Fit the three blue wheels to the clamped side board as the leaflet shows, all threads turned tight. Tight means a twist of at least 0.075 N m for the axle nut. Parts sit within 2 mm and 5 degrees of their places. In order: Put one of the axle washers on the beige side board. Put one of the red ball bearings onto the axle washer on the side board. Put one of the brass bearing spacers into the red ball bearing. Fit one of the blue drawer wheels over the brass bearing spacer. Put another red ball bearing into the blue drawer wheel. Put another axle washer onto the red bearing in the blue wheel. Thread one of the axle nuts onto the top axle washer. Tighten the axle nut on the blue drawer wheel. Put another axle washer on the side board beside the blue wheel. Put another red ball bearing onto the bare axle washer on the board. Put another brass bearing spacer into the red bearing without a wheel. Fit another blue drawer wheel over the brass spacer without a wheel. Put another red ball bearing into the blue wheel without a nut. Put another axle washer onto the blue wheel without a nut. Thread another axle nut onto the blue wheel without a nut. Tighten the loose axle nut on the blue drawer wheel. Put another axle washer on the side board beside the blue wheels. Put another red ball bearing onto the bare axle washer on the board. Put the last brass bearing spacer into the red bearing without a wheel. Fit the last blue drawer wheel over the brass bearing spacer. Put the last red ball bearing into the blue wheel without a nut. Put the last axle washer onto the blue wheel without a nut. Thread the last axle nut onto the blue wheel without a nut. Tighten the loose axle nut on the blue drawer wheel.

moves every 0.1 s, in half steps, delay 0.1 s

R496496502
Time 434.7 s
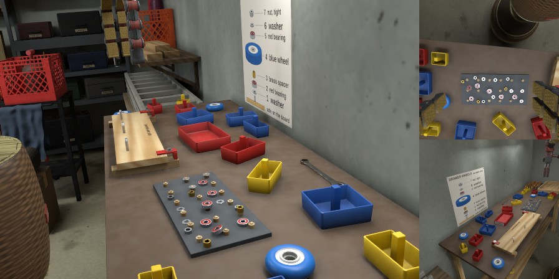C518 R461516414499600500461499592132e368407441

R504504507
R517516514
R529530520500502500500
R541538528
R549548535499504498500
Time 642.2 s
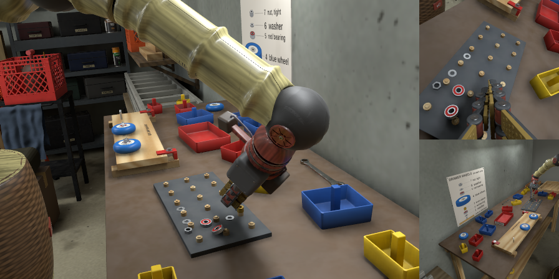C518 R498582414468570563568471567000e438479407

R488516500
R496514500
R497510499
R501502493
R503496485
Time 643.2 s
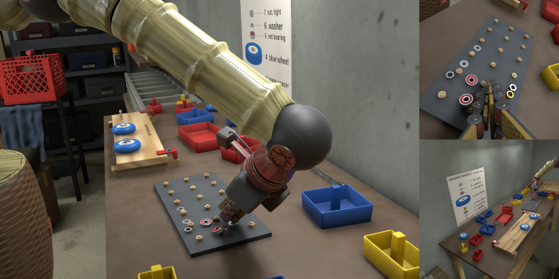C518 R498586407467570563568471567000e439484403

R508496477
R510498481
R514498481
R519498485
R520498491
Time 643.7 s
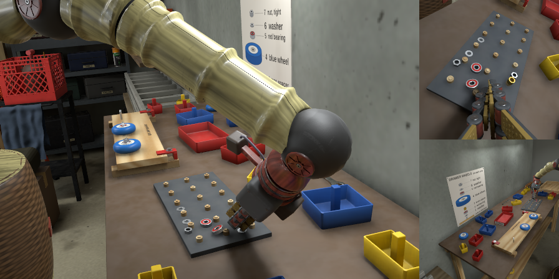C518 R502586401467570563568471567000e440490400

R523498496
R525498500
R524498503
R521498505
R518498504
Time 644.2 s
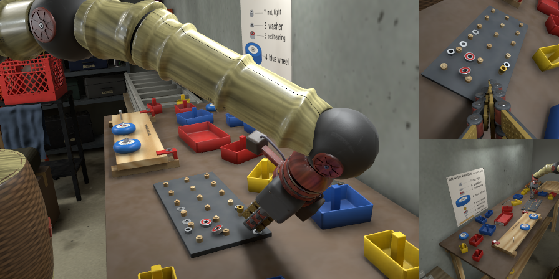C518 R509586400467570563568471567000e444497399

R515498503
R512498500499502498500
R507498501
hold
hold
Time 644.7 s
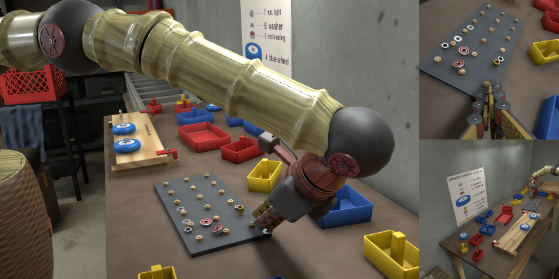C518 R513586400468570563569471567000e445503399

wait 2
R496494502
R496488502
R496480502
R495476503497498499523
R497482504488492495500
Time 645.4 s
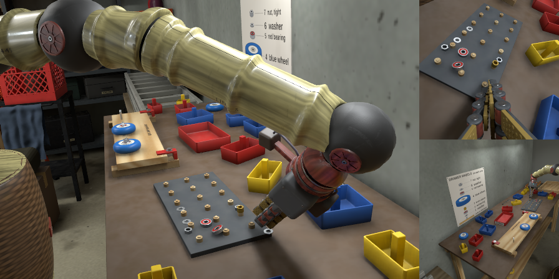C518 R514584400468571563569471567000e445502399

R500490504476486490500
R500494504471482489500
R500494504469480490500
R500494504470480491500
R501494502469478494500
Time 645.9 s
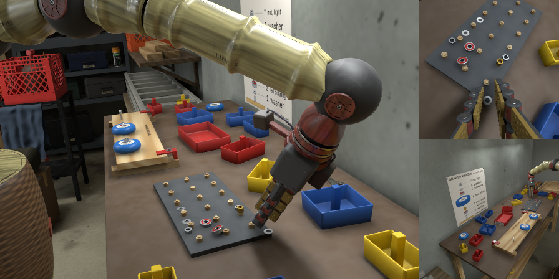C518 R514583400466585541556483581023e445490407

R501498502469478494500
R502502504472480495500
R499498503482488496500
hold
hold
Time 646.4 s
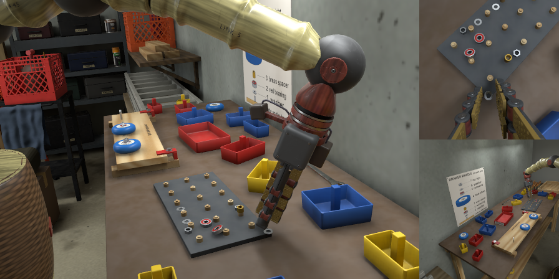C518 R515584401465592517542500591023e444482417

hold
R496506502500506500500
R496516500500510500500
R496520500500508500500
R497514499
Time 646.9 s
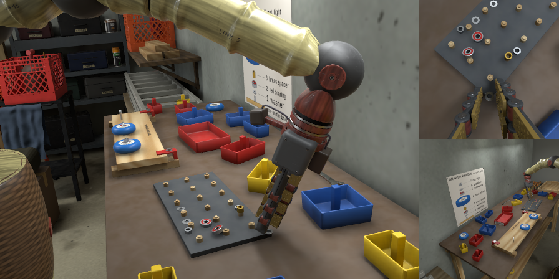C518 R515587400466592518546500589023e445483417

R496506502
hold
hold
R496496502500500500489
hold
hold
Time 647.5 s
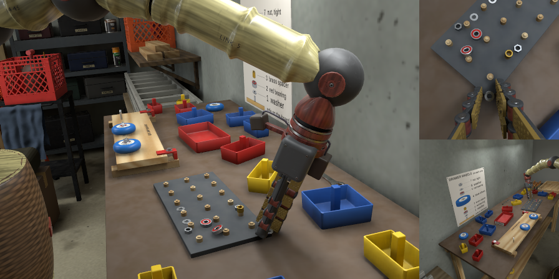C518 R515588400466592518547500588023e445484417

hold
hold
hold
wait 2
R496474500
R495450503
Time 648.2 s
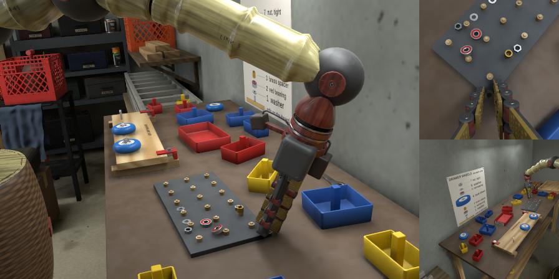C518 R515588400466592518547500588015e445484417

R492420507
R485408518499498498500
R473410538500496500500
R459424562
R448446579501496502500
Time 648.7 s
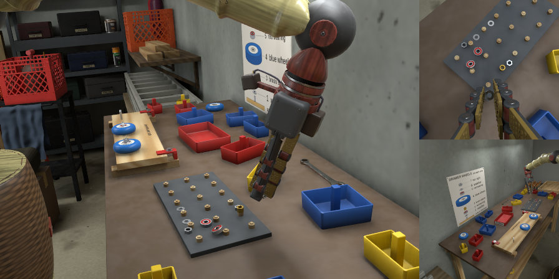C518 R512570404467593518546499589015e439470420

R441464587500496500500
R436482590500496500500
R437490592501496502500
R437496592
R438498591501498502500
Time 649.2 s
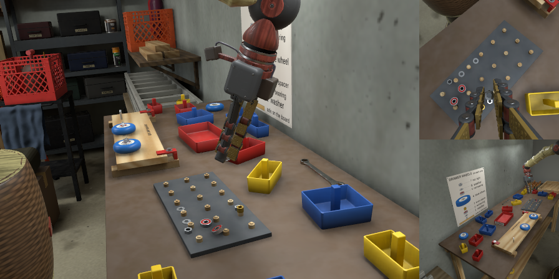C518 R497562427466593516542500591015e427452433

R437496592501496502500
R437496592
R437496592502496499500
R437496592
R437496592501498502500
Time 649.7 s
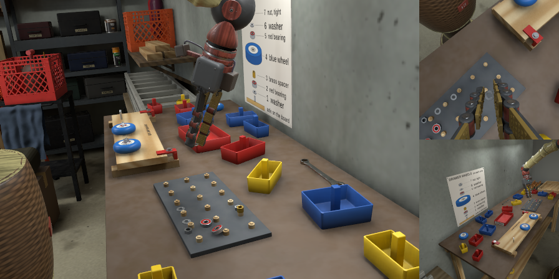C518 R481562452465592515539500592015e416442445

R438496594501496502500
R439496593
R438496591502496499500
R437498592
R437496592503498501500
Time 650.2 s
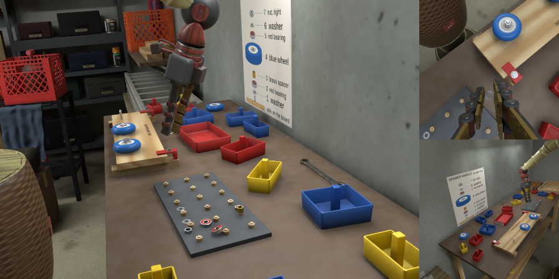C518 R465562477465593513536501593015e405436455

R438496591501496502500
R438496591
R438498591503498501500
R440496590503498501500
R439496588503496501500
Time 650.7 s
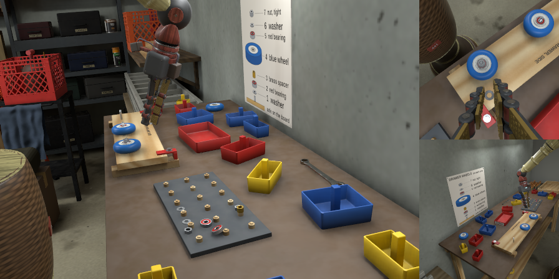C518 R449562502464593512533501594015e396433465

R440496590503496501500
R440496590503496501500
R440498590
R440502590503498501500
R441508587503498501500
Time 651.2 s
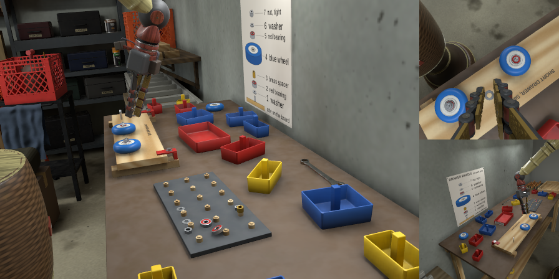C518 R433562526464593510530501595015e389432474

R448516576503498501500
R460526561503498501500
R478530535
R492528514
R498516501503500501500
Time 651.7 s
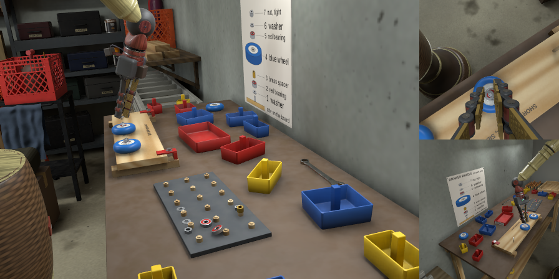C518 R421568544463592510528501596015e388435484

hold
hold
hold
hold
hold
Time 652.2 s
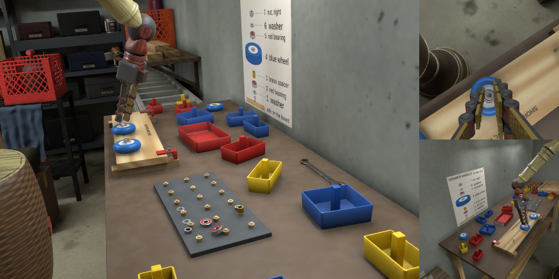C518 R421570545463592511528500596015e389436484

R502498495
hold
hold
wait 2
R501500497
hold
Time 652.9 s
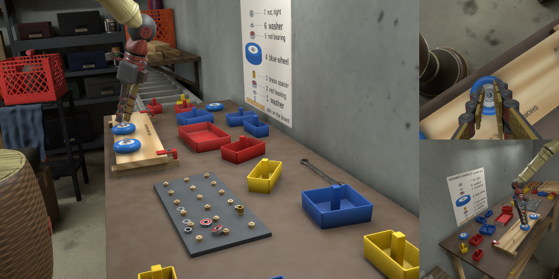C518 R421571544463592511528500596015e389436484

R498500496
R498502496
R498504496
hold
hold
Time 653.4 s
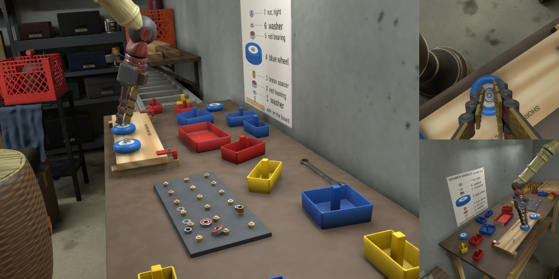C518 R421572544463592511528500596015e390437485

hold
hold
hold
hold
R498496496
hold
hold
hold
R499496498500500500510
R499496498500500500506
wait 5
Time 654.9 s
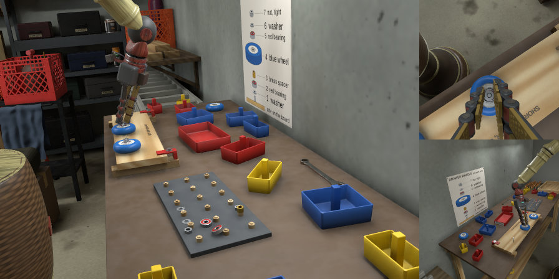C518 R421572544463592511528500596016e390437485

hold
hold
hold
R501476493499502498500
R507456487497504499500
R522450465496508497500
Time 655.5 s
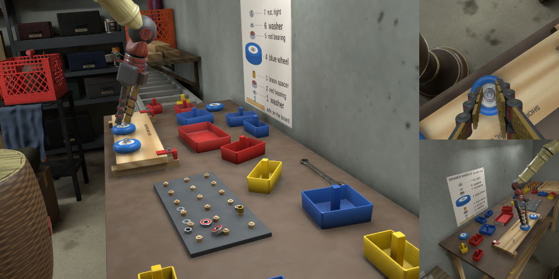C518 R421571544463592510528501596021e389436484

R539462438494514497500
R551472419493518495500
R558484411490518494500
R560492410490518494500
R560496410490518494500
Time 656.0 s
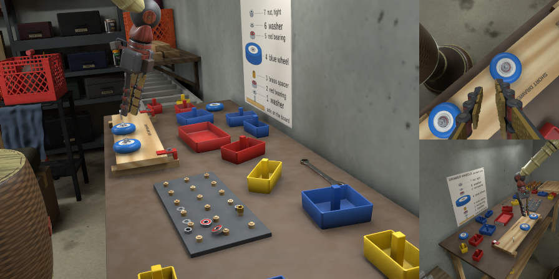C518 R432562528468594510540504591021e387431474

R560498410490518494500
R559498408490518494500
R559498408492520493500
R559498408492520493500
R559498408492518493500
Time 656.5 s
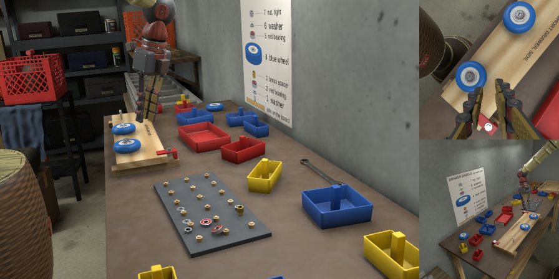C518 R448562504473596508556509582021e390430466

R559500408492518493500
R560498410492518493500
R560498410492520493500
R562498409492520493500
R562498409493520492500
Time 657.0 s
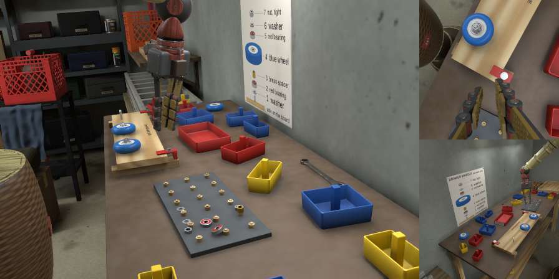C518 R464562481479598506570510570021e396431458

R562498409493518492500
R560500410493518492500
R560500410493520492500
R558500411493520492500
R558498411493520492500
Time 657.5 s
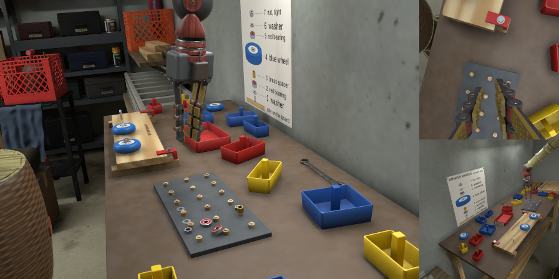C518 R480562456486599505582509556021e403434449

R559500413493520492500
R561506412495520491500
R557518414495520491500
R552536421495518491500
R547552433495518491500
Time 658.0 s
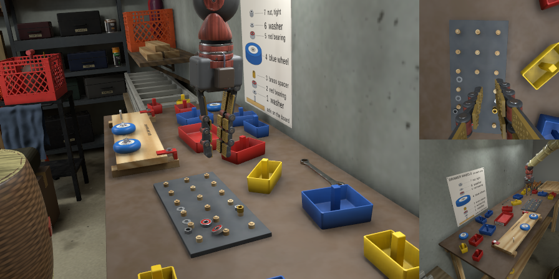C518 R496564433493600503592506539021e411439440

R532564455496518493500
R514568476496514493500
R502556492497510495500
R498536501497506495497
R499516503
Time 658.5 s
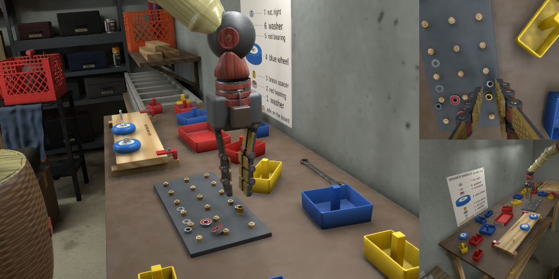C518 R503580421498600501597502526021e420448435

hold
R498498501
hold
hold
hold
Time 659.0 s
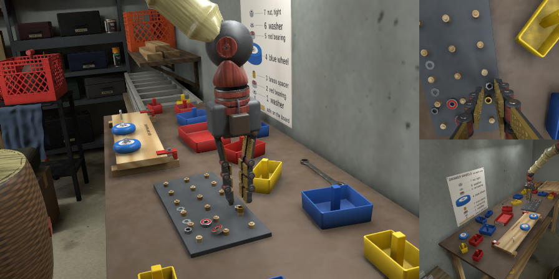C518 R503582422499600500597501525018e421449435

hold
hold
R496496505
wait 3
R498504501
R496512502
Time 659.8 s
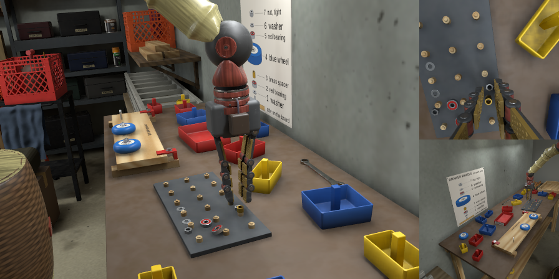C518 R503583422499600500597501525018e421449435

R496518502
R498516501
R498512501
R498506501
hold
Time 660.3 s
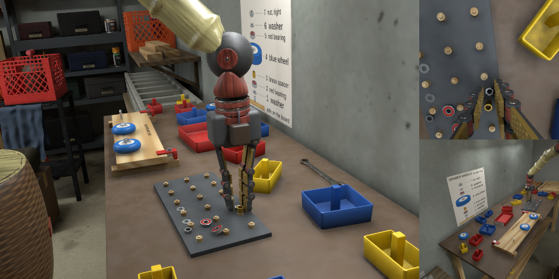C518 R503587422499600500597501525018e423451435

hold
R496496502
hold
R498496501500500500489
hold
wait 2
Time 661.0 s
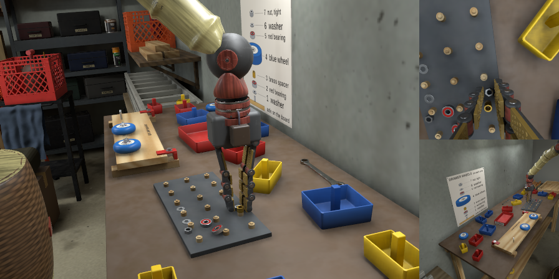C518 R503588422499600500597501525018e423451435

hold
hold
hold
hold
hold
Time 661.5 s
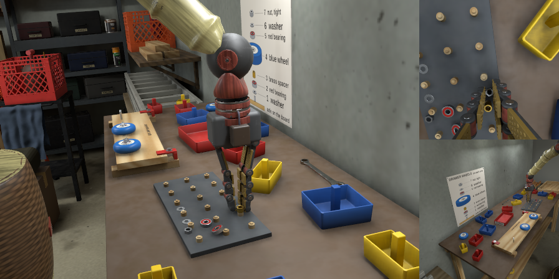C518 R503588422499600500597501525012e423451435

hold
R496476502
R496452502500494500500
R496428505500472500500
R488422511500448500500
R480424525500436500500
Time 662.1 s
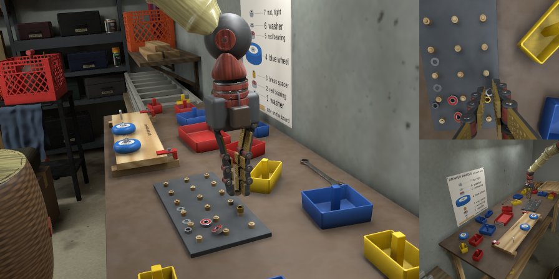C518 R503577423499600500592500538012e419447436

R471434539501434502500
R464448552501434502500
R459462562501434502500
R453474567500432500500
R451482568500432500500
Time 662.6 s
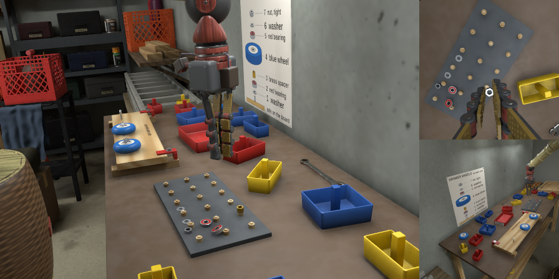C518 R494564435499600500553500585012e408437441

R451490568501434502500
R451494568501434502500
R451496568501434502500
R451498568501434502500
R451498568501434502500
